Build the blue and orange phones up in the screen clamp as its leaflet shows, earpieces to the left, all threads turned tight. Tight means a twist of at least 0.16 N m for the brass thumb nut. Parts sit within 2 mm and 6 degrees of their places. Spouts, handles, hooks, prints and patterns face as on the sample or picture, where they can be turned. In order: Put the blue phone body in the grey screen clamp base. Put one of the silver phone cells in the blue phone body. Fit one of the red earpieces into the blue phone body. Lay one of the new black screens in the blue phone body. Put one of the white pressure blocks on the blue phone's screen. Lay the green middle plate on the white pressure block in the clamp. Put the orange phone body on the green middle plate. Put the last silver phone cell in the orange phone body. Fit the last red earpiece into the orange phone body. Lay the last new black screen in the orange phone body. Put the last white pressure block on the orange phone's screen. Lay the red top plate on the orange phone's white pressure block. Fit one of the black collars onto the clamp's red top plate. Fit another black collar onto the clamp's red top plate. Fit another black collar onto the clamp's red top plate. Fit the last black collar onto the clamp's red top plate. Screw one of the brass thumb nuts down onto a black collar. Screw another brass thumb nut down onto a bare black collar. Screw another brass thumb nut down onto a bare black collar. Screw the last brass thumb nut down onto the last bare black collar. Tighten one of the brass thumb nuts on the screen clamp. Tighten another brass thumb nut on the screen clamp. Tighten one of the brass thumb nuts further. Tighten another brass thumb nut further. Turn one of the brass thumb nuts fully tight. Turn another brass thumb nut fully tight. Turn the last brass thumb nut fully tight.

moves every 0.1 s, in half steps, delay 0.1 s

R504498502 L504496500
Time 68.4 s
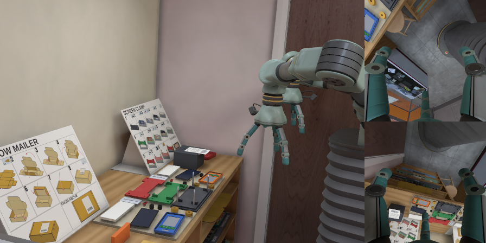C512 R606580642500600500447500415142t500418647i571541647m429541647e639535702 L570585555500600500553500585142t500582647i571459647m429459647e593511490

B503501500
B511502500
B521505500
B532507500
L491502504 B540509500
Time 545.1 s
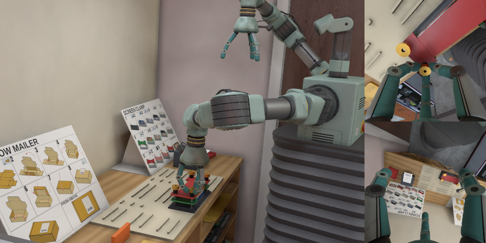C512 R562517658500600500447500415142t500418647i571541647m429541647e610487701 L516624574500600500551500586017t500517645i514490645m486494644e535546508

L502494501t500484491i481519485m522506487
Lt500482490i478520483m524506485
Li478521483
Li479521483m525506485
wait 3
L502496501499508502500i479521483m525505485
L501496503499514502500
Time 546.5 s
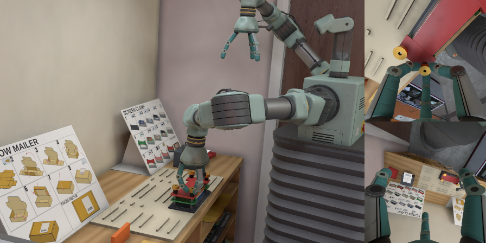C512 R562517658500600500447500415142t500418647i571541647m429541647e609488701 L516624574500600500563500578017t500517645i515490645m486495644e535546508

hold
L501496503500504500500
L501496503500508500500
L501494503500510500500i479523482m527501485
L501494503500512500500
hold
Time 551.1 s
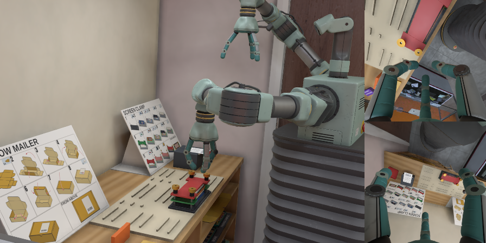C512 R562517658500600500447500415142t500418647i571541647m429541647e610488701 L523602571499600500576501565032t500524646i520487646m479489646e540542503

L521476495i501500500
L509488500
hold
hold
hold
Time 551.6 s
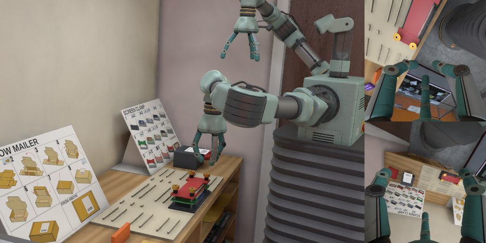C512 R562518658500600500447500415142t500418647i571541647m429541647e609488701 L528596570499600500576501565033t500525647i521487647m479488647e542541501

hold
hold
hold
hold
hold
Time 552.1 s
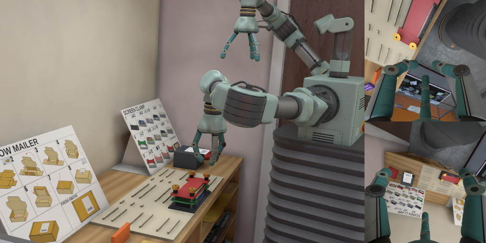C512 R562517658500600500447500415142t500418647i571541647m429541647e609488701 L528596570500600500576501565033t500525647i521487647m479488647e542541501

hold
hold
hold
hold
hold
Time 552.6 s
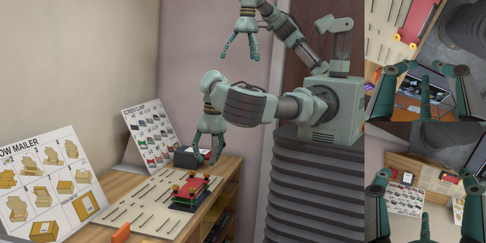C512 R562517658500600500447500415142t500418647i571541647m429541647e609488701 L528596570500600500576501565033t500525647i521487647m479488647e542541501

done
